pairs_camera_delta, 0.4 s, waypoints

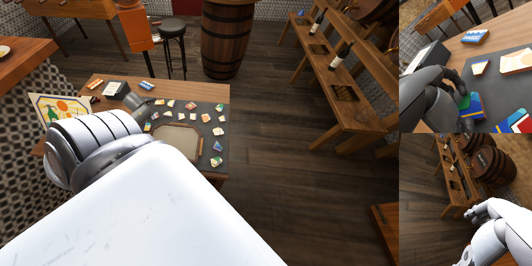R 532 0 198, 0 54 84, 73 -57 37, 96, tips 17 -13 122, 29 106 123, 6 107 125, -18 107 121. L -336 -124 878, -1 51 86, 54 73 -43, 23, tips 17 -18 108, 26 -71 109, 6 -44 75, -13 -40 66. Base. Head 47 57. Camera 1513, 0 -54 -84

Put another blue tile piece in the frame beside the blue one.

R: position x=+1 y=+0 z=+0 | L: position x=+1 y=-4 z=-8 grip=-15 thumb thumb_x=+0 thumb_y=-5 thumb_z=-1 index index_x=-1 index_y=+6 index_z=-2 middle middle_x=+0 middle_y=+0 middle_z=-5 ring ring_x=+0 ring_y=+0 ring_z=-5 | base forward=+0 left=+0 turn_left=+0.0 | head pan=-0.1 tilt=+0.0
